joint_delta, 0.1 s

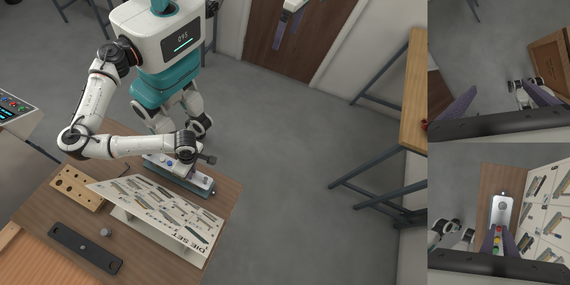R joints 82 60 -83 105 -94 91 32, 446 -301 104, 0 0 -100, 22 -98 0, 19. L joints -21 131 37 98 -51 93 -150, 407 330 346, 0 0 -100, 0 -100 0, 128. Torso joints 325. Base. Camera 686 -488 910, -28 38 -88, 76 64 4

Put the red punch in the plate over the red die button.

R499500500499500499499510 L500500500499500500500500 B500500500
